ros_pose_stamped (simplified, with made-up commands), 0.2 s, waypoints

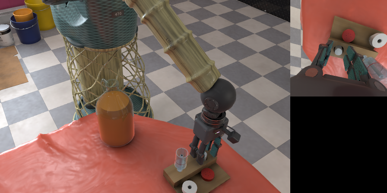R 894 -54 62, -1 -1 -100, 3 -100 1, 44. Base. Camera 1236 -464 723, -65 38 -65, 50 86 0
pose: {position: {x: 0.8944, y: -0.0540, z: 0.0617}, orientation: {x: 1.000, y: 0.013, z: -0.003, w: 0.003}}
gripper: {position: 0.0436}
base: {forward: 0.0000, left: 0.0000, turn_left: 0.000}

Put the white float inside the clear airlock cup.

pose: {position: {x: 0.8937, y: -0.0536, z: 0.0624}, orientation: {x: 1.000, y: 0.013, z: -0.003, w: 0.003}}
gripper: {position: 0.0156}
base: {forward: -0.0001, left: 0.0000, turn_left: 0.000}
